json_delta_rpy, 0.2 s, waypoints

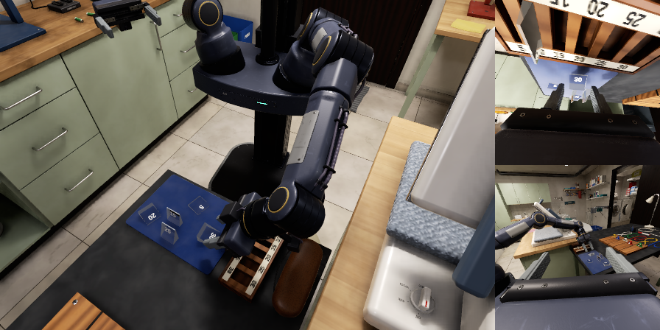R 373 -207 290, 51 86 -7, 86 -51 1, 110. L 677 150 44, 1 -67 -74, 100 1 0, 51. Camera 924 329 584, -61 -26 -75, -39 92 -1

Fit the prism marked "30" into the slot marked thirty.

{"right": {"position": {"x": 0.1, "y": -0.4, "z": -0.1}}, "left": {"position": {"x": -0.1, "y": 0.0, "z": 0.4}, "rotation": {"roll": -2.9, "pitch": -0.2, "yaw": 0.0}}}
